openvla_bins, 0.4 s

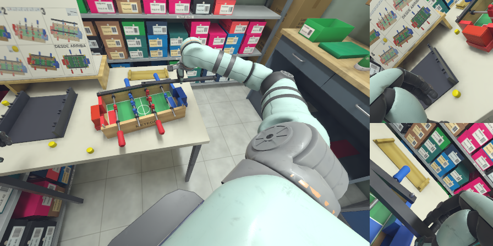R -21 -205 660, -7 59 81, -22 -80 56, 15, tips 13 25 105, 18 53 106, 3 53 105. L -488 74 374, -7 59 80, 33 77 -54, 36, tips 13 -15 104, 18 -64 106, 3 -64 106. Base. Head -40 49. Camera 552, 7 -59 -80

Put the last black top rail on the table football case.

127 128 128 128 128 128 1 128 128 128 128 128 128 128 128 128 127 128 128 128 128 128 115 128 128 128 128 128 128 128 128 128 110 120 122 128 128
